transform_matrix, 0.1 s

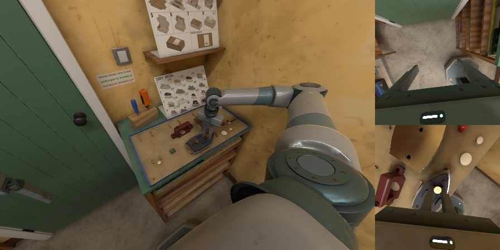R 456 -413 60, 0 0 -100, -91 -41 0, 23. L 496 344 142, 0 0 -100, 0 -100 0, 128. Base. Head -34 44. Camera 122 -47 621, 59 -40 -70, -56 -83 0
right matrix: 0.410 -0.912 -0.001 0.456 -0.912 -0.410 0.002 -0.413 -0.002 0.000 -1.000 0.060; gripper: 0.023
left matrix: 1.000 0.000 -0.002 0.496 0.000 -1.000 0.000 0.344 -0.002 0.000 -1.000 0.142; gripper: 0.128
base: 0.000 0.000 0.000
head: -0.597 0.774

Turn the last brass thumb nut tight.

right matrix: -0.222 -0.975 0.000 0.459 -0.975 0.222 0.002 -0.412 -0.002 0.000 -1.000 0.060; gripper: 0.022
left matrix: 1.000 0.000 -0.001 0.496 0.000 -1.000 -0.001 0.344 -0.001 0.001 -1.000 0.142
